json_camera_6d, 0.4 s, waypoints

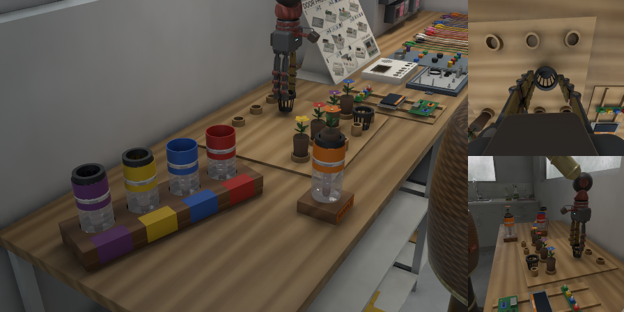R 153 -193 1477, 2 88 47, 53 -41 74, 55. Base. Camera 614, -3 -88 -47
{"arm": {"position": [0.153, -0.193, 1.477], "rotation": [-0.845, -0.231, 0.483, 0.535, -0.406, 0.741], "gripper": 0.055}, "base": [0.000, 0.000, 0.000]}

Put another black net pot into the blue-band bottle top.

{"arm": {"position": [0.119, -0.221, 1.396], "rotation": [-0.844, -0.235, 0.481, 0.535, -0.408, 0.740], "gripper": 0.049}, "base": [0.000, 0.000, 0.000]}
